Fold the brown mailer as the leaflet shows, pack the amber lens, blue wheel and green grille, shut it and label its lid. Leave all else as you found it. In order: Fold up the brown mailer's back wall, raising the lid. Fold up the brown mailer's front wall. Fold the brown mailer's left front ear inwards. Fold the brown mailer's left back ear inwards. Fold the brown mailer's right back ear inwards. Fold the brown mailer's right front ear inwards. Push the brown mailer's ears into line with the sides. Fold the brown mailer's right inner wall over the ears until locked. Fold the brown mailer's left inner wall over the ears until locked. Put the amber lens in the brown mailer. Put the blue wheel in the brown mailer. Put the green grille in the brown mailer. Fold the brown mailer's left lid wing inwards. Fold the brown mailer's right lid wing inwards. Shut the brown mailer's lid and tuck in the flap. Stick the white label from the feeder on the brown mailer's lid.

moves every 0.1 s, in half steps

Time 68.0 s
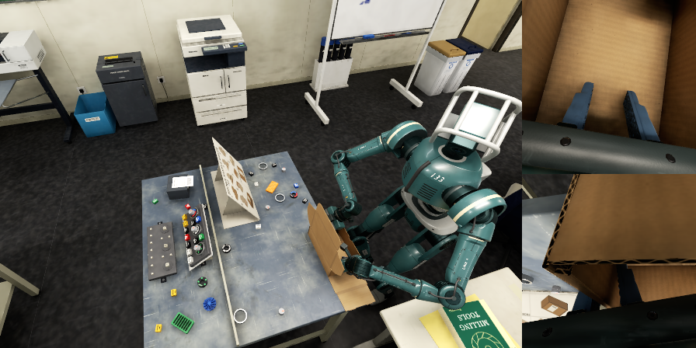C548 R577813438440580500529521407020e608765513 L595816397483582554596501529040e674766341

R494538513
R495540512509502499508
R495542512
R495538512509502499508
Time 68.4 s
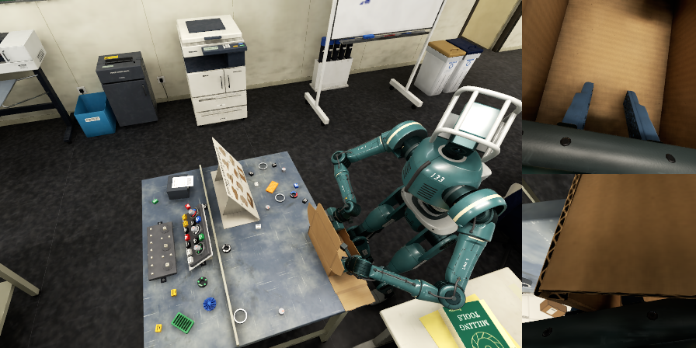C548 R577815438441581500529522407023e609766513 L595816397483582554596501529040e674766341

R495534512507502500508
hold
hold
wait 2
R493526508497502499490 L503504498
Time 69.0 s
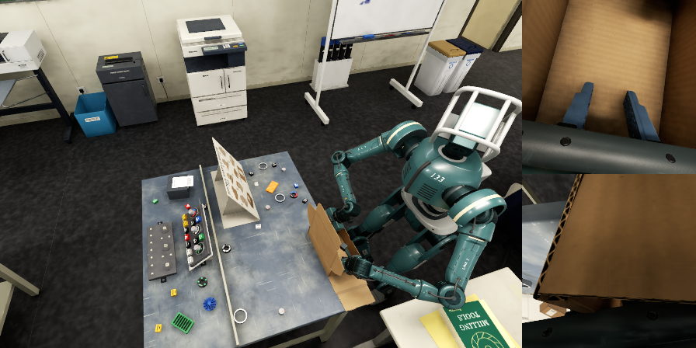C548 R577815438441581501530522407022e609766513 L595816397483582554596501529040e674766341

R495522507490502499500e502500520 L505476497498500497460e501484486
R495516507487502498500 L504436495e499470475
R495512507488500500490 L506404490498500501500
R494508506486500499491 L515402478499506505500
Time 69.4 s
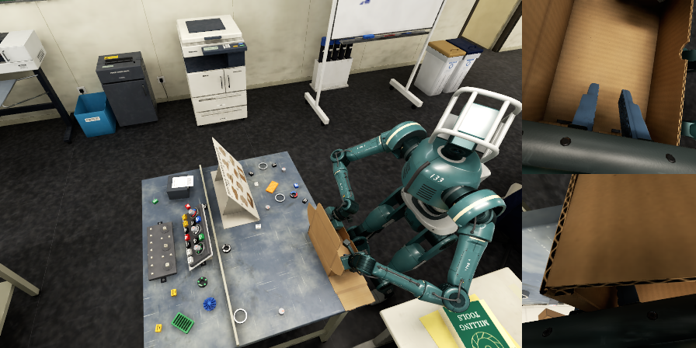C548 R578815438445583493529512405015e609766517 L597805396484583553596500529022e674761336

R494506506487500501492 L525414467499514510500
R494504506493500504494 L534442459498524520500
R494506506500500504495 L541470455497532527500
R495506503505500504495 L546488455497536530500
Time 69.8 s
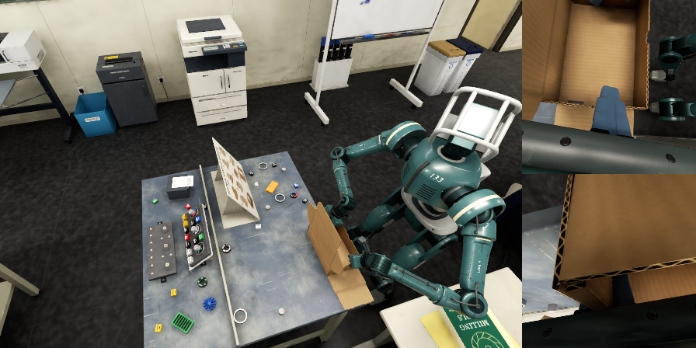C548 R577815438447583486530503405010e610766521 L604791388481582554598514514000e683754329

R498506504505502504495 L544494456496536533500
R498506504 L545502458494534534500
L548508456492532535500
L553518455488526535500
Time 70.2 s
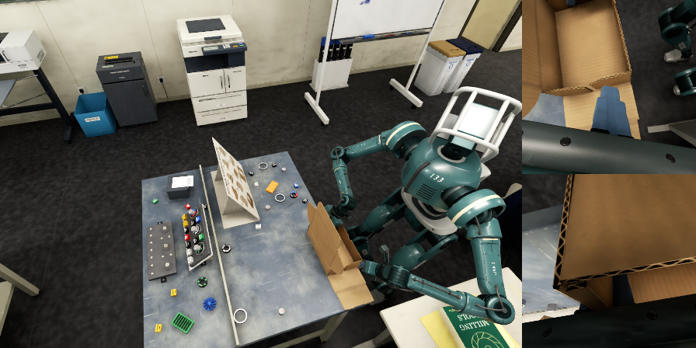C548 R577815438446583486530503405009e610766521 L614791379475579556592537489000e698749323

L556530458483518538500
L558546464476506539500
L555554468474498538500
L546554476477494532500
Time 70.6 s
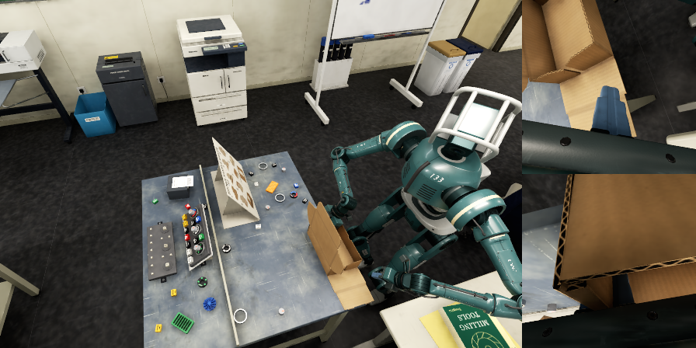C548 R577815438446583486530503405009e610766521 L626799371457578545578558475000e716735320

L536548482482492524500
L529544486485492522500
L522558482486492520500
L517580478488494519500
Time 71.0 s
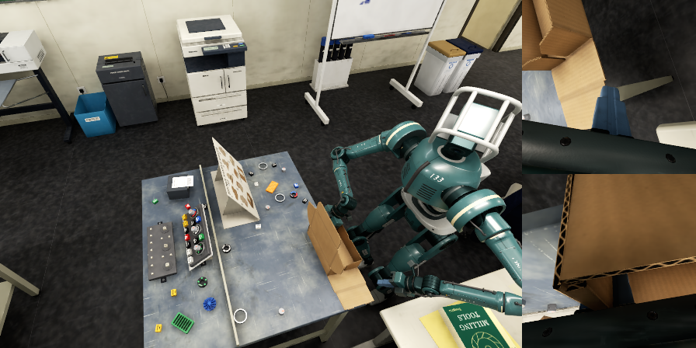C548 R577815438446583486530502405009e610766521 L632810367441574533569567471000e721730320

L504596479491496512500
L491600480
L472578484
L455546489
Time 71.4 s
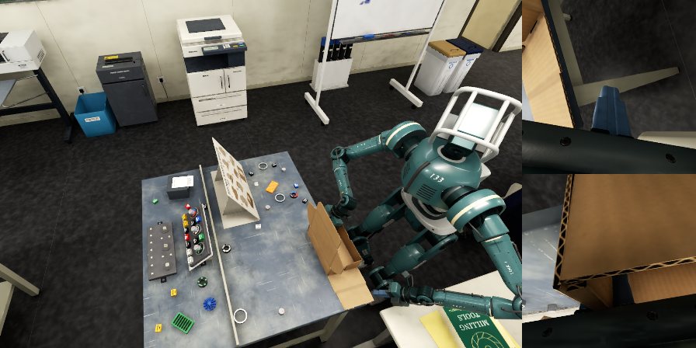C548 R577815438447583486530502405009e610766521 L631829363437572529565570470000e720744323

L447520496
L451508499
L466482497497504499500
L485452495497506499516
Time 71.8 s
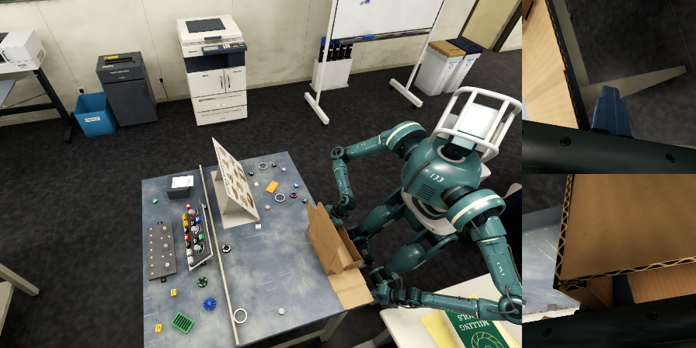C548 R577815438447583486530502405009e610766521 L621830363437572529565569469000e713748324

L495426491495512499500
L492416491490518499536
L479416487486526499500
L470424488483534498537
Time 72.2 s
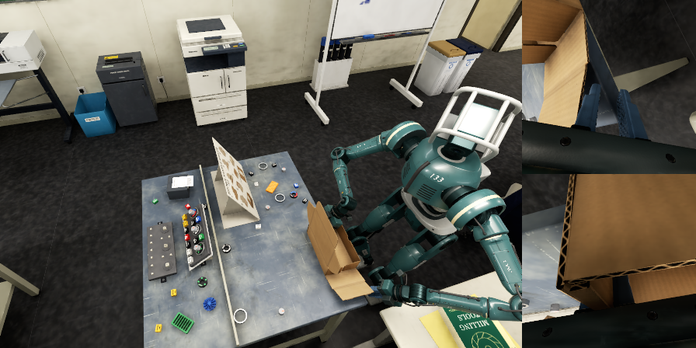C548 R577815439446583488527503404010e610766520 L619814360442575531561566456027e713737320

L459428494483540498500
L454430504483540498522
L451434519481540499500
L451438531481538499500
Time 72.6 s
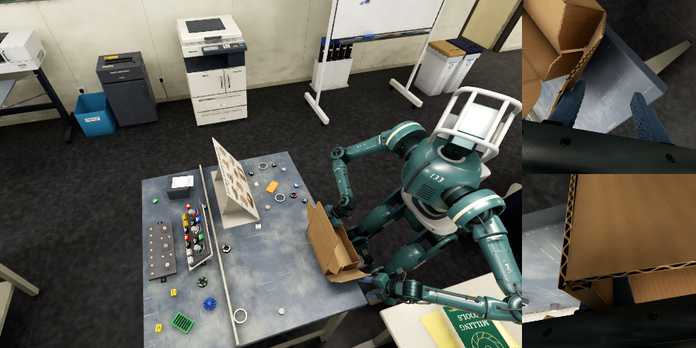C548 R577815438446583487528503404010e610766520 L611799361452580536546558432058e706737319

L456448544483536498500
L462456559483534498500
L471472565478524499500
L476484562472514500500
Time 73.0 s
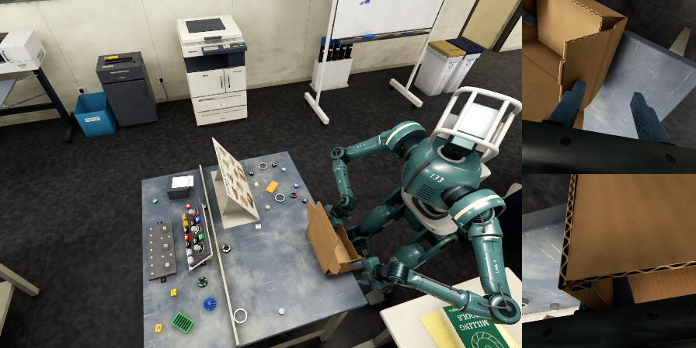C548 R577815438446583487528503404010e610766520 L603790372462586534529546416058e691742321

L480498558466504501500
L482510552461498504500
L485522546459496505500
L489532537458496504500
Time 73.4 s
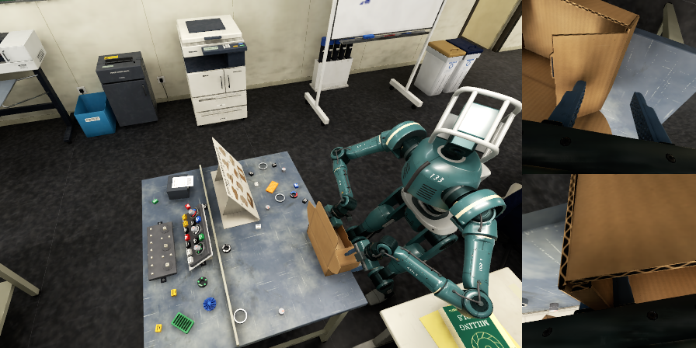C548 R577815438446583487528503404010e610766521 L599791383460591510528522406058e676747327

R498508501504498502500 L492542526459498501500
L496546516460498498500
L498536508471498498500
L499518503487500498500
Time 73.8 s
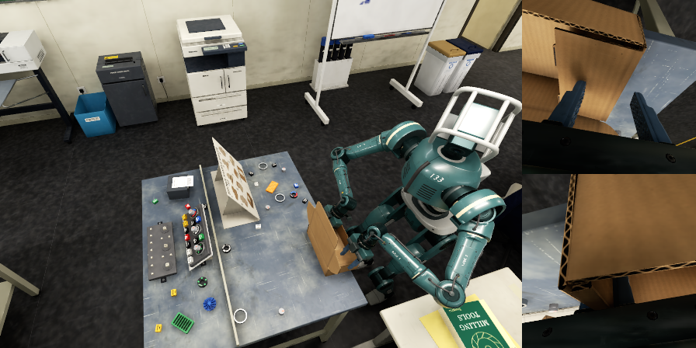C548 R577815438446583487528503404010e610766520 L598799387460590484530496405058e664752336

hold
hold
L489514497490504503508
L477528492482506508504
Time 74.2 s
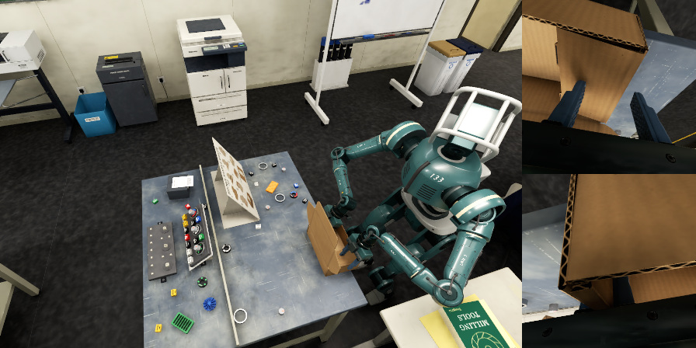C548 R577815438446583487528503404010e610766521 L597800387460590481529493404060e663752337

L472534491480506509500
L474536487480506509500e486506515
L478536485479504508500
L481534483481502507460
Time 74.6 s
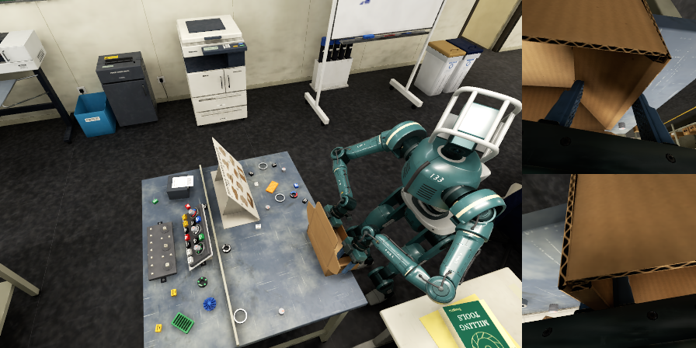C548 R577815438447584487528503404010e610766520 L592807385453583470525480405062e660754340

L490524487487502505460
L497512488495500503460
L499504487498500501460
L499504487499500498490
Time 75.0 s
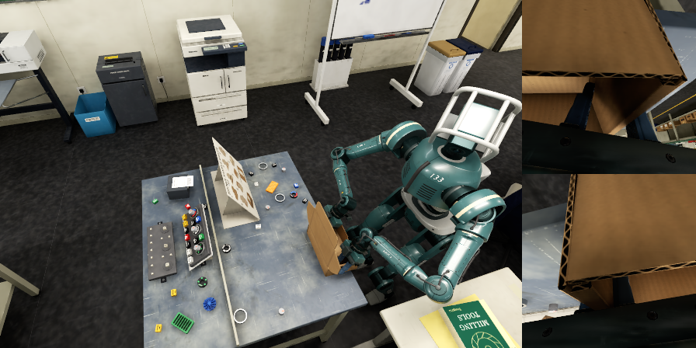C548 R577815438447583487528503404010e610766520 L591810383450580467525477406033e661755341

L499508487497498499490
L500510488496498498490
L501508486496498498490
L499508491496498498490
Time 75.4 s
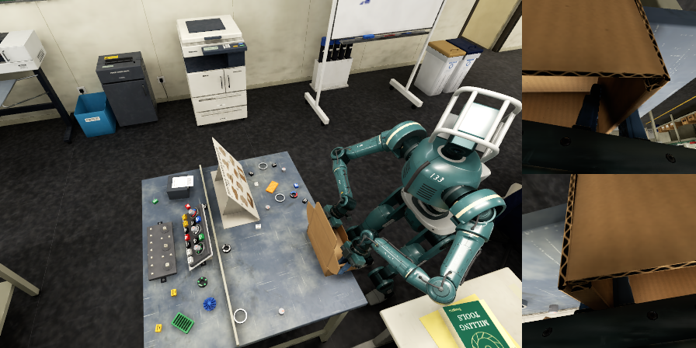C548 R577815438447584487528503404010e610765520 L591810382450581468524477406021e662755340

L499508494497498499490
L500508496497498499490
L500508496495498499491
L499508494494496497491
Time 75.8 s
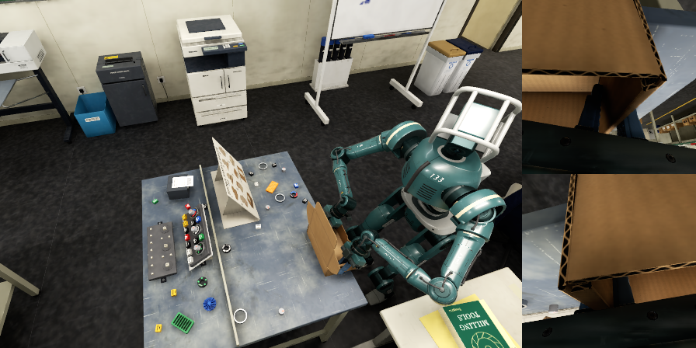C548 R577815438447584487528503404010e610766520 L591810381450581469524478405018e663755339

hold
hold
L500514493492498498508
L500520493
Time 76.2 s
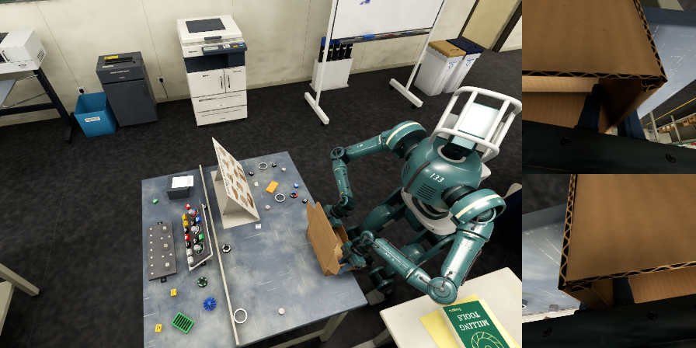C548 R577815438447584487528503404010e610765520 L591810381450580468524477406020e663755339

L501524490495496499508
L502528492498498497508
L504530491
L504530491496498498508
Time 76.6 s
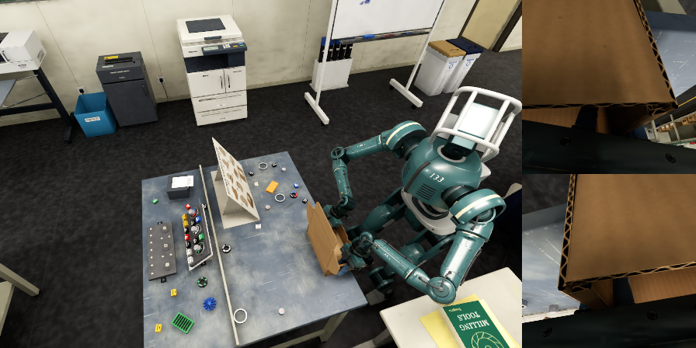C548 R577815438447584487528503404010e610766520 L591813381450580468525478406023e663756340

L504532491
L504532491496498498508
L504532491
hold
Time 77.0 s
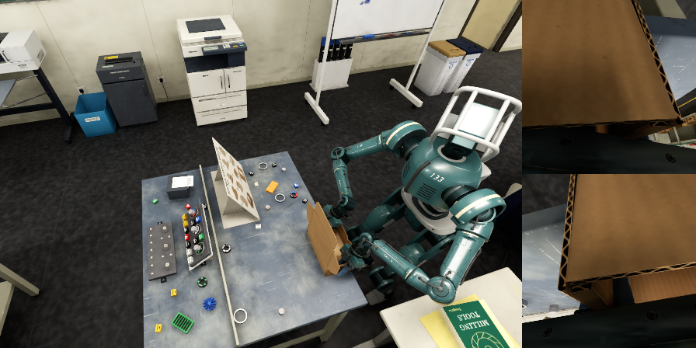C548 R577815438447584487528503404009e610765520 L591814381451581468525477406023e663757340

hold
L502516492496498500490
R497504502 L499506494
R483504503 L486502496
R465504504503496505500 L470502497494496501500
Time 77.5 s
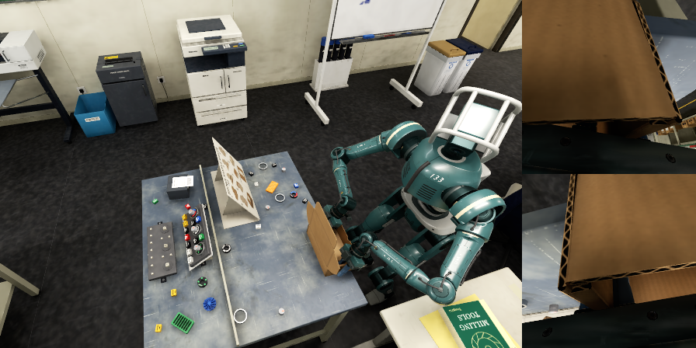C548 R576815438447584487528503404009e610766520 L590814381451581469525479406021e663757340

R448506507505494504500 L456504500493496500500e465496527
R442506508505494504500 L453504502492496498500
R445506509503494505500 L454504501492496498500
R454506508503494505531 L462504502493496500529
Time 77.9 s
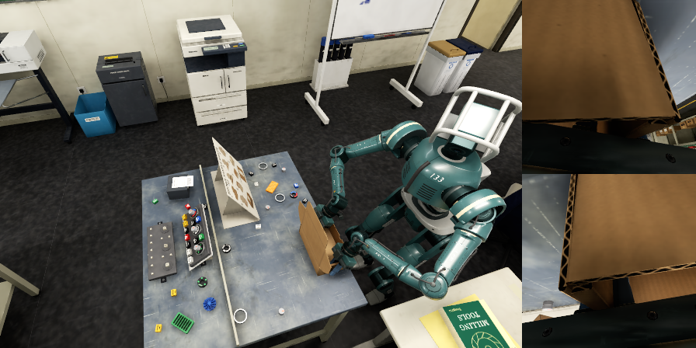C548 R566815439447584486531503405010e608763520 L581814382452582468527479406021e657756345

R471504505 L476502498491496501500
R486504504
hold
hold
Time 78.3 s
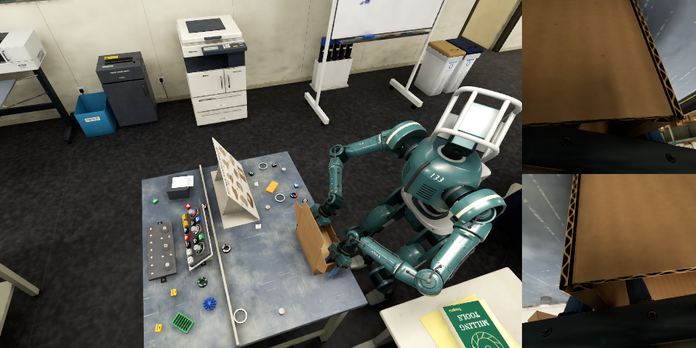C548 R563815440446583486532505405037e608762520 L578814382453581465529476407050e654756347

hold
R498504501 L501504502
R509490504 L509488508
R523468508 L521470516
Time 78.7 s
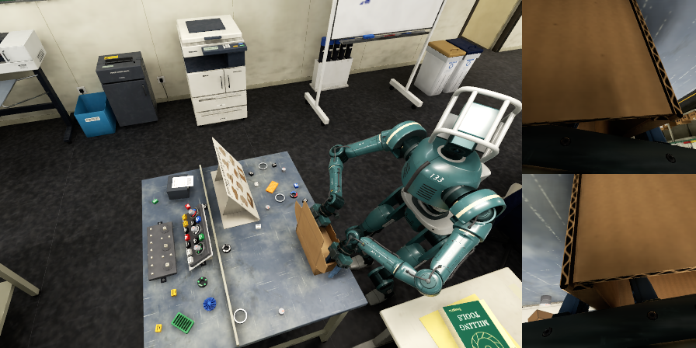C548 R563815440446583486532505405041e608762521 L579813382453581464528475407050e655756347

R537442508e493482520 L531444526
R544426509 L538428529
R536418509 L529418522e490472490
R522416506 L518418515e486466492
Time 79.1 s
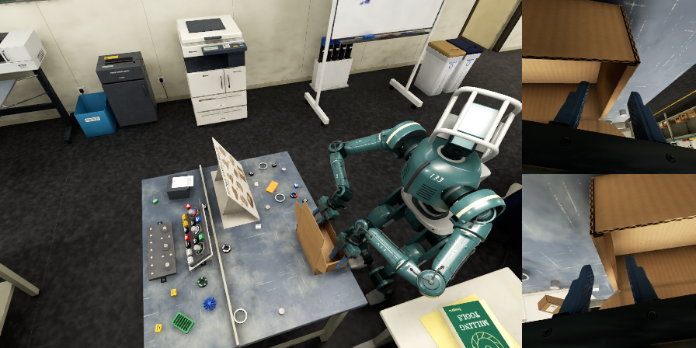C548 R571800442445583486533505406041e606758525 L586799387452580464529476407050e654753345

R510430501 L508432507
R504452500 L504452502
R502476499 L501474502
R500492500
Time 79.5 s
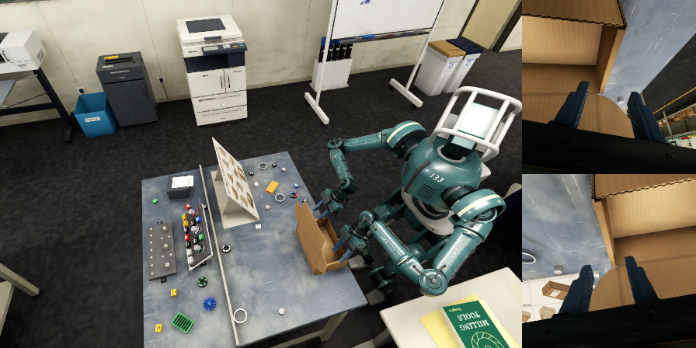C548 R572789442445583486532505406041e604754525 L587788388452580464529476407050e652748344

hold
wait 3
R500500500
R503498501 L502500499
hold
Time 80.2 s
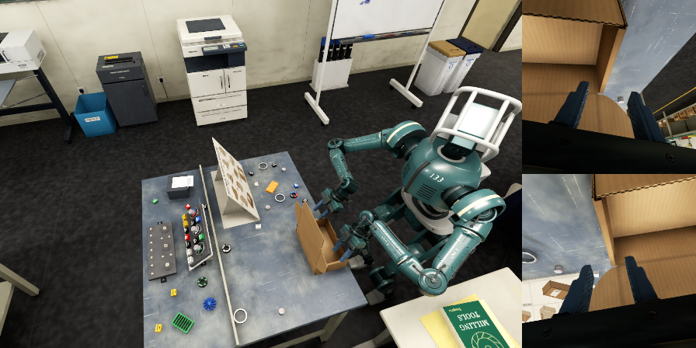C548 R573789442445583486532505406041e604754525 L587788389452580464529476407050e652748344

R500500500
hold
hold
R486502520499508498540
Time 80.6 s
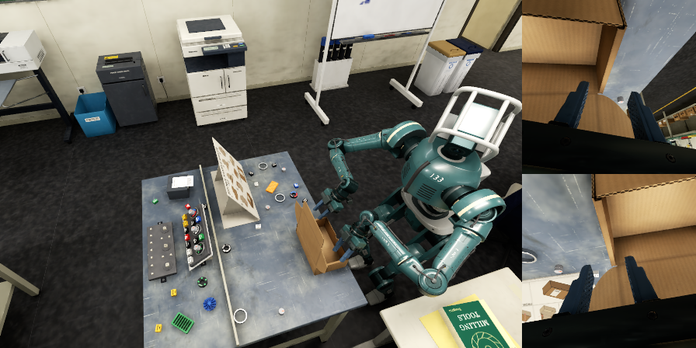C548 R573789442445583486532505406041e604754525 L587788388452580464529476407050e652748344

R470504543499516498540
R453508567499524498540
R442510580498528497540e510486545
R437508587496532498540e511484547
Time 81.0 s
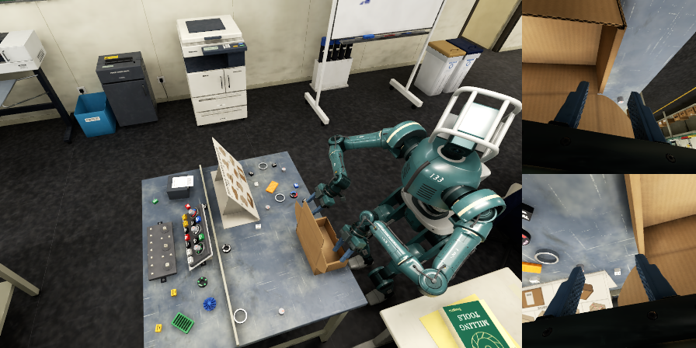C548 R564791455445584494517504402069e606753532 L587788388452580464529476407050e652748344

R436506588497532499539e512486541
R437508587499532498500e513488534
R436508588498532497500e510488529
R436508588498532497500e510490524
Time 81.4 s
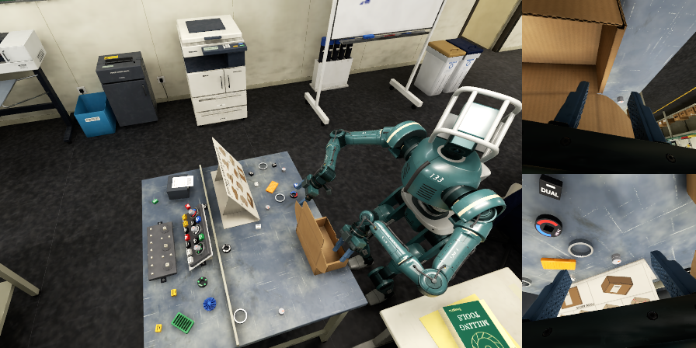C548 R550792473447585505494502400105e608750540 L587788388452580464529476407050e652748344

R436508588496532498500e507490519
R437508587497532499500e504490514
R437508587499532498500e501492509
R438508585499530498500e497490502
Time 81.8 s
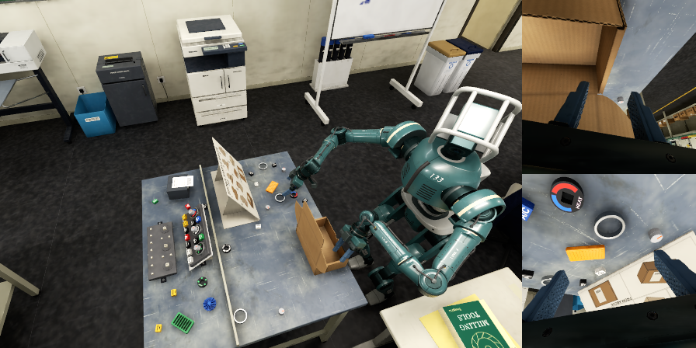C548 R536794492451586516471501404108e609748543 L587788388452580464529476407050e652748344

R444508579498528497500
R455506566497524499500
R467504547500518500500
R482502524500510500500
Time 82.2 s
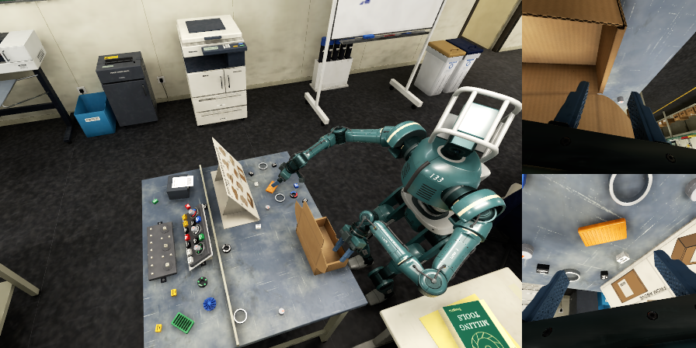C548 R526796506456587523454500411108e608747542 L587788388452580464529476407050e652748344

hold
hold
hold
R495524503
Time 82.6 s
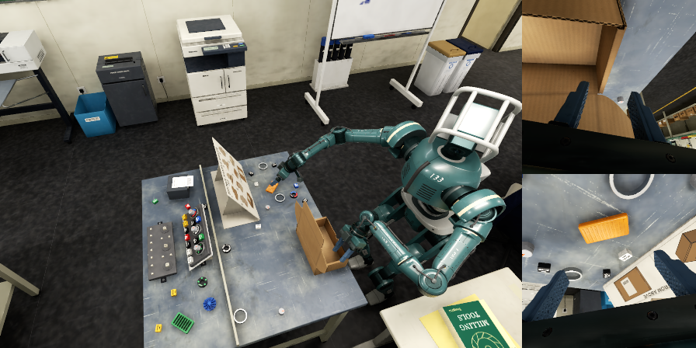C548 R525796507456587524453500412108e608747542 L587788388452580464529476407050e652748344

R488548507
R484564509
R484568509
R486564508
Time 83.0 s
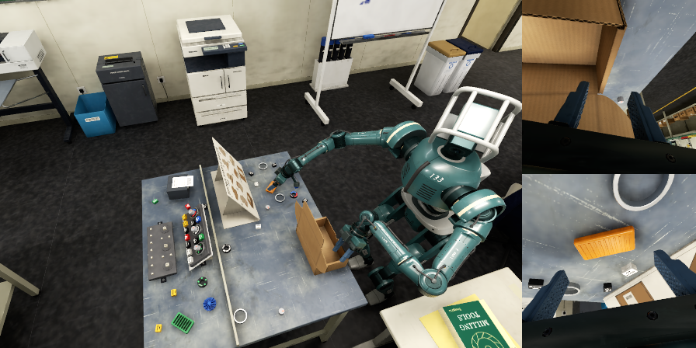C548 R522809509456587524453500412108e608751538 L587788388452580464529476407050e652748344

R488556507
R490544506
R491534505
R497520502
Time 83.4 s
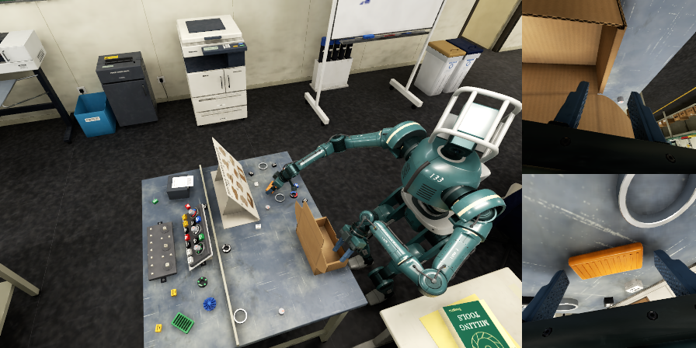C548 R520818510456587524453500412108e608754534 L587788388452580464529476407050e652748344

hold
hold
R500498500500498500471
hold
R498500501500500500500
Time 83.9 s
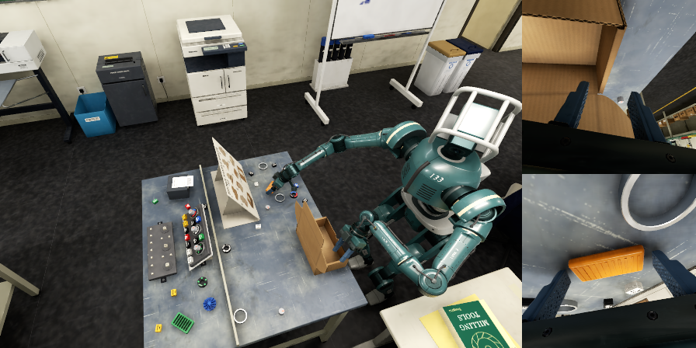C548 R520818510456587523454500411099e608755534 L587788388452580464529476407050e652748344

hold
hold
hold
hold
R502500499500500500495
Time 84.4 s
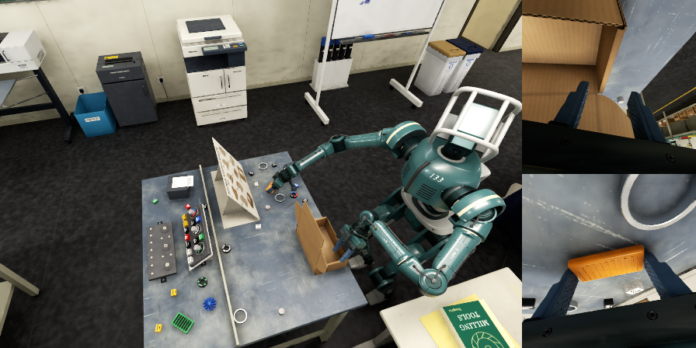C548 R520818510456587523453500412083e608755534 L587788388452580464529476407050e652748344

hold
hold
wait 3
R500472500 L518490483510506494500
R503442498e496474521 L535482461520510486500
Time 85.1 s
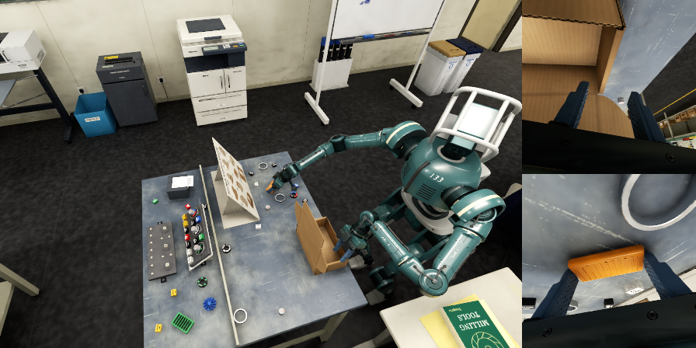C548 R520817510456587523453500412083e608754535 L588788388453582467527477406050e654748342

R512412488500498500500 L554474438528514481500
R525406476499494498500 L561470434534516478500
R541424451496484498500 L555472443530514480500
R555452427495476496500 L540480458521512485500
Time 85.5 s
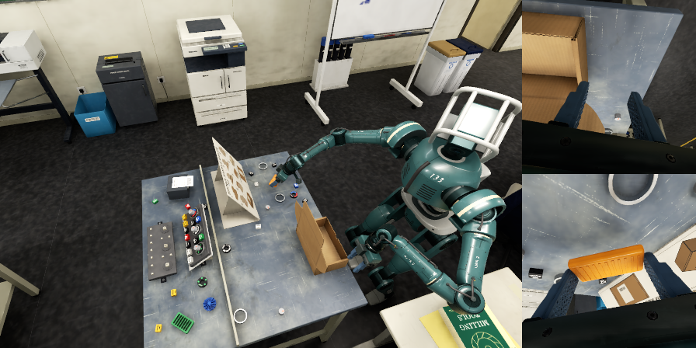C548 R525799504455587520458499409083e608748541 L600782375463592490515495401050e672741327

R562476411494470494500 L521490476511506491500
R565484404492468493500e502500503
R565488404492468493500e499500498
R564488407492468493500
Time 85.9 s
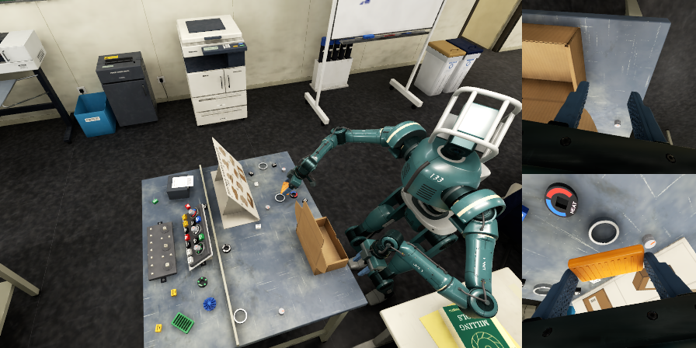C548 R539794485456589506479496402083e609748542 L603780372466594496512500401050e677740325

R565490404494468494500
R567490403494468494500
R567490403495470496500
R566492406495472496500
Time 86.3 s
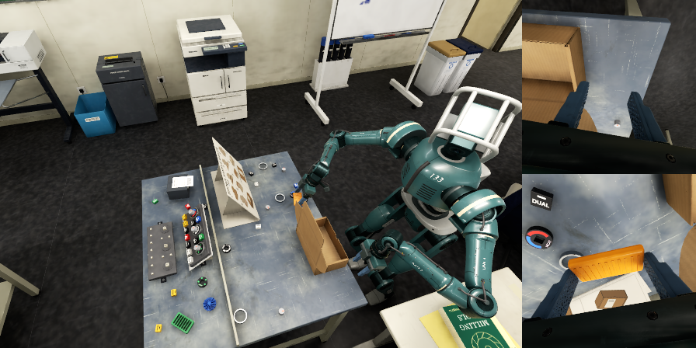C548 R553792465459591492502492400083e607751537 L603780372466594496512500401050e677740325

R564494407498474497500e483508454
R563496406502478496500e478506443
R565496404505480497500
R566500406506484499500
